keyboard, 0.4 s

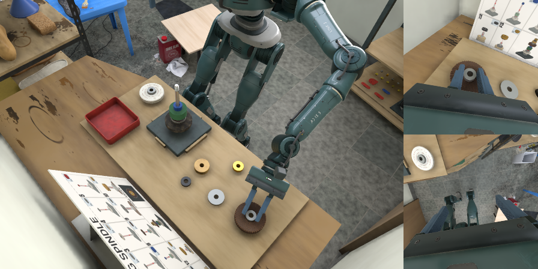R -196 596 978, 0 100 0, -75 0 66, 110. L 160 802 284, -43 50 -75, -86 1 50, 29. Base. Camera 857, 2 83 56, 100 -3 0

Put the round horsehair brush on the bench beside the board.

L> r1 z10
